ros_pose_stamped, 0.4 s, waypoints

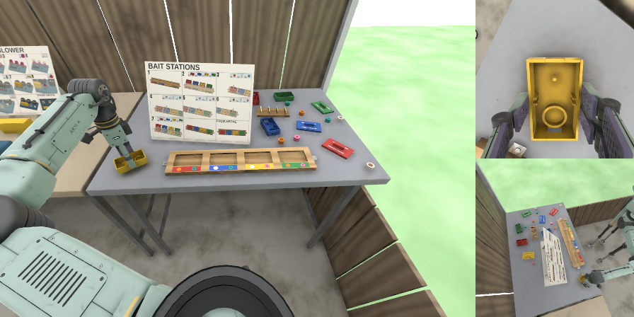R 765 286 41, 0 0 -100, 90 43 0, 57. Base. Camera 236 -14 521, 69 -12 -72, -17 -98 0
pose: {position: {x: 0.7654, y: 0.2859, z: 0.0414}, orientation: {x: 0.533, y: 0.846, z: 0.002, w: 0.000}}
gripper: {position: 0.0572}
base: {forward: 0.0000, left: 0.0000, turn_left: 0.000}

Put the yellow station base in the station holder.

pose: {position: {x: 0.7572, y: 0.2192, z: 0.1008}, orientation: {x: 0.351, y: 0.936, z: 0.002, w: 0.001}}
gripper: {position: 0.0526}
